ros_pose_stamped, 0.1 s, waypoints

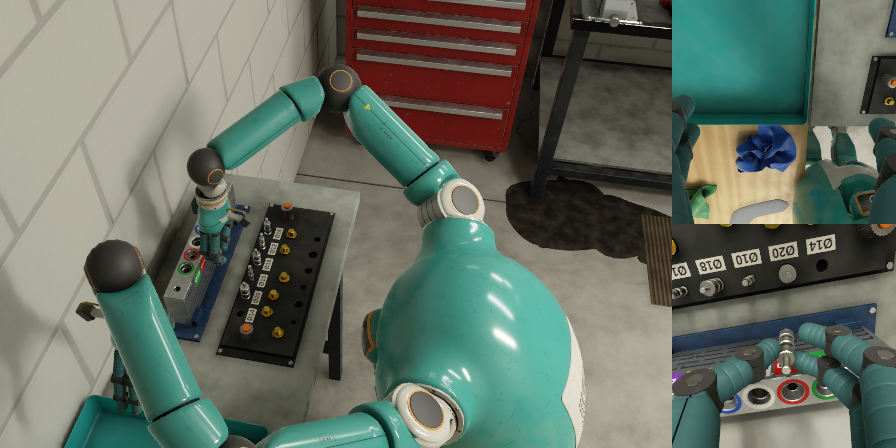R 524 -136 132, 0 2 -100, 6 100 2, 10, tips 0 -11 144, 12 19 146, -12 13 144. L 469 257 335, 0 0 -100, 0 -100 0, 126, tips 0 75 145, 12 -74 147, -12 -74 147. Base. Camera 42 757 1305, 17 -65 -74, -97 -24 -1
right_pose: {position: {x: 0.5236, y: -0.1365, z: 0.1323}, orientation: {x: -0.031, y: -0.999, z: -0.012, w: 0.002}}
right_gripper: {position: 0.0099}
right_thumb: {thumb_x: 0.0000, thumb_y: -0.0109, thumb_z: 0.1445}
right_index: {index_x: 0.0115, index_y: 0.0189, index_z: 0.1463}
right_middle: {middle_x: -0.0115, middle_y: 0.0132, middle_z: 0.1445}
left_pose: {position: {x: 0.4689, y: 0.2567, z: 0.3352}, orientation: {x: 1.000, y: 0.000, z: 0.001, w: 0.001}}
left_gripper: {position: 0.1261}
left_thumb: {thumb_x: 0.0000, thumb_y: 0.0751, thumb_z: 0.1454}
left_index: {index_x: 0.0115, index_y: -0.0741, index_z: 0.1465}
left_middle: {middle_x: -0.0115, middle_y: -0.0741, middle_z: 0.1465}
base: {forward: 0.0000, left: 0.0000, turn_left: 0.000}

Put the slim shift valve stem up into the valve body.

right_pose: {position: {x: 0.5404, y: -0.1541, z: 0.1468}, orientation: {x: -0.019, y: -1.000, z: -0.008, w: 0.000}}
right_gripper: {position: 0.0000}
right_thumb: {thumb_x: 0.0000, thumb_y: -0.0070, thumb_z: 0.1428}
right_index: {index_x: 0.0115, index_y: 0.0188, index_z: 0.1464}
right_middle: {middle_x: -0.0115, middle_y: 0.0070, middle_z: 0.1423}
left_pose: {position: {x: 0.4688, y: 0.2569, z: 0.3347}, orientation: {x: 1.000, y: 0.000, z: 0.000, w: 0.000}}
base: {forward: -0.0009, left: -0.0001, turn_left: 0.000}
